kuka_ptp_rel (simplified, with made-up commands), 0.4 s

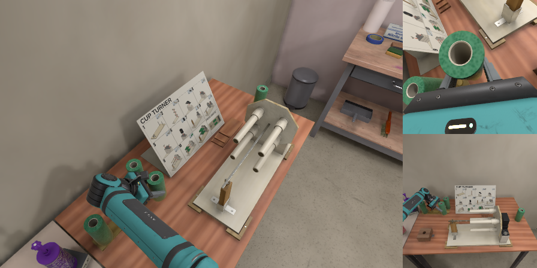R joints 23 14 87 -45 89 -70, 655 -422 126, -40 -59 -70, -81 59 -4, 53. Base. Camera 373 -38 948, 19 -63 -76, -95 -31 2

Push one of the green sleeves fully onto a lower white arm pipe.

PTP_REL {A1 2.72, A2 -1.15, A3 0.64, A4 -4.64, A5 5.50, A6 29.60}
GRIP(52.9)
